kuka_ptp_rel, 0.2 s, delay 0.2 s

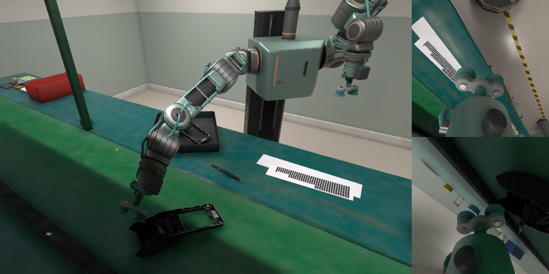R joints 100 25 -47 36 -20 0 -23, 755 -721 88, 72 -48 -51, -10 65 -75, 40. L joints 140 -10 53 73 59 -60 -7, 528 -37 234, 0 0 -100, 0 100 0, 40. Torso joints 508. Camera 1169 -626 519, -85 17 -50, 21 98 -2

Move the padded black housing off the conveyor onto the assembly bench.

R: PTP_REL {A1 -1.55, A2 -0.39, A3 0.88, A4 0.48, A5 0.92, A6 -0.15, A7 0.69}
L: PTP_REL {A1 0.02, A2 0.22, A3 0.14, A4 0.27, A5 0.00, A6 0.19, A7 0.08}
